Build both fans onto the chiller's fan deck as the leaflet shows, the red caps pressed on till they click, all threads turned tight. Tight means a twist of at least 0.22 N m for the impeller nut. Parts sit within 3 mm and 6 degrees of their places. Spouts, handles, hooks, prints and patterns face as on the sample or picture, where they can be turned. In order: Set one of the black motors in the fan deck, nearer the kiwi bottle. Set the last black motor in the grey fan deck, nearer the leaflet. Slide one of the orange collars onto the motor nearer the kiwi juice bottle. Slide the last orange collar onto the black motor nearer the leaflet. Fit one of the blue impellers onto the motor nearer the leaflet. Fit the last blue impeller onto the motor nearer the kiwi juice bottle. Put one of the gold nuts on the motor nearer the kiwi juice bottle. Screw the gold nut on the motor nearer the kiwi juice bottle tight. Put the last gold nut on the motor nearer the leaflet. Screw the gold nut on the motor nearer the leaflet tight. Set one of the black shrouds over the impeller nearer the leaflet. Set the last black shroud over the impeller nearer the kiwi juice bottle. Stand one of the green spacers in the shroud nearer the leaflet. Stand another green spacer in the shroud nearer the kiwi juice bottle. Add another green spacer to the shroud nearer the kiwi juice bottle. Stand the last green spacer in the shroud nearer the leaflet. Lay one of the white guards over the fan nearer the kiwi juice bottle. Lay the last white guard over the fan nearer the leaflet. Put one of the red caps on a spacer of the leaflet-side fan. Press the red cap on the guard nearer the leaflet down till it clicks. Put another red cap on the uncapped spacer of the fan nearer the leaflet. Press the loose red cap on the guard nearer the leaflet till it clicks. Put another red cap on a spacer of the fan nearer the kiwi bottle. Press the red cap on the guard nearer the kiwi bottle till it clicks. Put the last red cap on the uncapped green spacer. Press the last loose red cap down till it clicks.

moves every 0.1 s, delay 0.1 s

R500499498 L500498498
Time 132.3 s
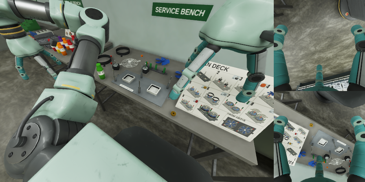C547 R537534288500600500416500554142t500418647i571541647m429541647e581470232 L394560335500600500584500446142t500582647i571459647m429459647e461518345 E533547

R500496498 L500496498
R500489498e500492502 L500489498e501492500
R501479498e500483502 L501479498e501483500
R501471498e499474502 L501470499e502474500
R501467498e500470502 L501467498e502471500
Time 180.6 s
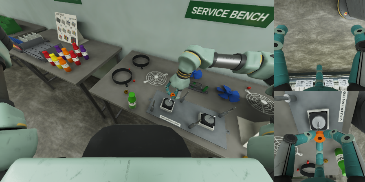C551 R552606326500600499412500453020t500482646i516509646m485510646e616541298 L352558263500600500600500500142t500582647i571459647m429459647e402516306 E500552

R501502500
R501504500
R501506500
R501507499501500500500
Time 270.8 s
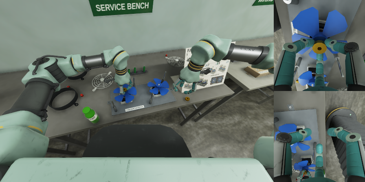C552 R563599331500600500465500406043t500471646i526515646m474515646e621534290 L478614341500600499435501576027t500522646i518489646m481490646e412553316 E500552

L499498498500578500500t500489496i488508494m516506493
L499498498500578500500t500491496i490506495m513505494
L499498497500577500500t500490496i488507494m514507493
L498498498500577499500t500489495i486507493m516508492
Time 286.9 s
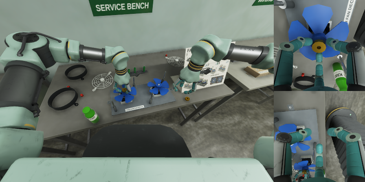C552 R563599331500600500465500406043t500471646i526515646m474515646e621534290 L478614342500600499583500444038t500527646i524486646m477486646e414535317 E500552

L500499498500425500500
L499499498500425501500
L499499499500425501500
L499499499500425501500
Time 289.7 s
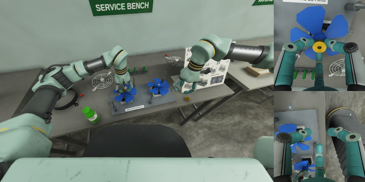C552 R563599331500600500465500406043t500471646i526515646m474515646e621533290 L478614342500600499431500427027t500522646i518490646m481488646e413566315 E500552

L499498498500503500500
L499498498500523500500
L499498498500545500500
L499498498500564500500
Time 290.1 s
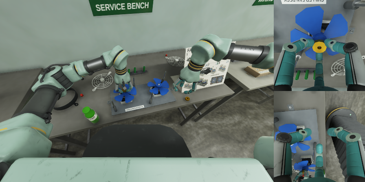C552 R563599331500600500465500406043t500471646i526515646m474515646e621533290 L478614341500600499424500435027t500521646i518489646m481489646e413565315 E500552

L499498498500573500500i491508495
L498498498500576499500
L498498498500577499500
L498498498500578499500
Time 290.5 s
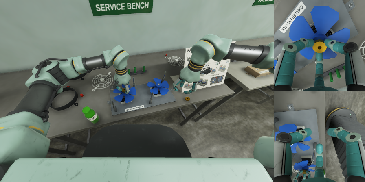C552 R563599331500600500465500406043t500471646i526515646m474515646e621533290 L478614341500600499401500514027t500521646i518489646m481489646e412558316 E500552

L498498498500578499500
L498498498500578499500t500490495i490509494m514507493
L498498499500578499500t500489495i488510493m516508492
L498498499500578500500t500487494i487511492m517509491
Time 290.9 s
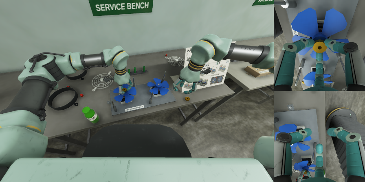C552 R563599331500600500465500406043t500471646i526515646m474515646e621533290 L477614341500600499444501583026t500521646i517490646m481489646e411551316 E500552

L498498499501578500500
L498498499501578499500e502486501
L498498499500578499500
L498498500500578499500
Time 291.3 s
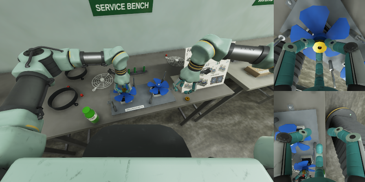C552 R563599331500600500465500406043t500471646i526515646m474515646e621533290 L477614341500600499523501597026t500521646i517490645m481489646e412546317 E500552

L498498500500578500500
L498498500500578500500
L499498500500578500500
L499498500500578499500
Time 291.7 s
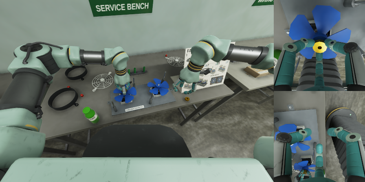C551 R563600331500600500465500406043t500471646i526515646m474515646e621534291 L477615342500600499587501549026t500521646i517490645m481489646e413541317 E500552

L499498500500579499500
L499498500500579499500
L499498499500579499500
L500498499500578499500
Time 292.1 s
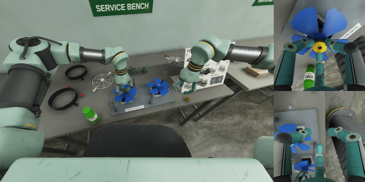C551 R563600331500600500465500406043t500471646i526515646m474515646e621534291 L477615342500600499598500479026t500522646i517490645m481489646e414538317 E500552

L500498499500578499500
L500498499500578499500
L500498499501578499500
L500498498501578499500i488511493
